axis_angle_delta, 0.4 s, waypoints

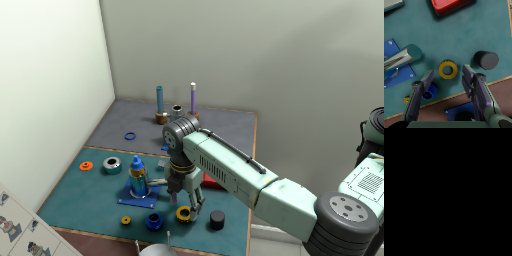R 667 204 876, 0 0 -100, -99 17 0, 62. Camera 414 727 1583, 32 -73 -61, -92 -40 0

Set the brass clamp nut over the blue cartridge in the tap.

position: 0.0 -0.1 -3.1
